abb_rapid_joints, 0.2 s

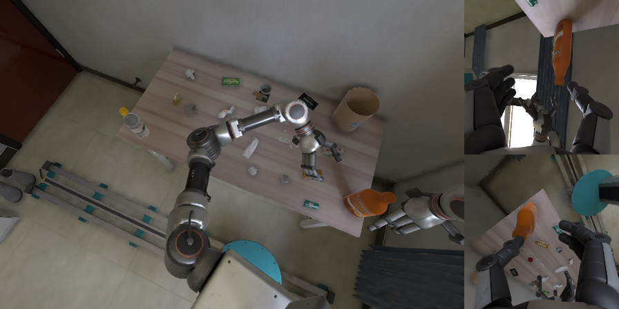R joints 104 40 -84 99 -77 103 79, 493 -182 314, 1 0 -100, -95 32 -1, 58, tips 0 -39 145, 23 36 146, 0 37 147, -23 102 129. L joints 61 34 -57 84 -60 77 22, 537 41 244, -26 -84 -48, 95 -30 0, 89, tips 0 54 145, 23 -53 146, 0 -53 147, -23 -53 147. Torso joints 592. Base. Camera 167 184 1005, 28 20 -94, 56 -83 -1
T_ROB_R: MoveAbsJ [104.2,40.4,-84.4,98.9,-77.0,102.6,78.9], vmax, fine, tool0;
T_ROB_R: g_MoveTo 58.1;
T_ROB_R: Set_thumb [0.0,-39.3,144.7];
T_ROB_R: Set_index [23.0,36.4,146.2];
T_ROB_R: Set_middle [0.0,36.5,146.6];
T_ROB_R: Set_ring [-23.0,102.3,129.2];
T_ROB_L: MoveAbsJ [61.3,33.6,-56.9,83.6,-59.9,76.6,22.3], vmax, fine, tool0;
T_ROB_L: g_MoveTo 89.4;
T_ROB_L: Set_thumb [0.0,54.4,144.9];
T_ROB_L: Set_index [23.0,-52.9,146.5];
T_ROB_L: Set_middle [0.0,-52.7,146.8];
T_ROB_L: Set_ring [-23.0,-53.0,146.8];
Set_torso [592.1];
Set_base [0.0,0.0,0.0];

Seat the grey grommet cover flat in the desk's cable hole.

T_ROB_R: MoveAbsJ [104.1,40.3,-84.4,98.8,-77.0,102.7,79.1], vmax, fine, tool0;
T_ROB_R: g_MoveTo 58.4;
T_ROB_R: Set_thumb [0.0,-39.2,144.7];
T_ROB_R: Set_index [23.0,36.7,146.3];
T_ROB_R: Set_middle [0.0,36.9,146.6];
T_ROB_R: Set_ring [-23.0,102.1,129.2];
T_ROB_L: MoveAbsJ [61.9,36.1,-55.7,85.6,-58.2,78.3,23.2], vmax, fine, tool0;
T_ROB_L: g_MoveTo 90.1;
T_ROB_L: Set_thumb [0.0,55.1,145.1];
T_ROB_L: Set_index [23.0,-52.9,146.2];
T_ROB_L: Set_middle [0.0,-52.5,146.5];
T_ROB_L: Set_ring [-23.0,-53.5,146.7];
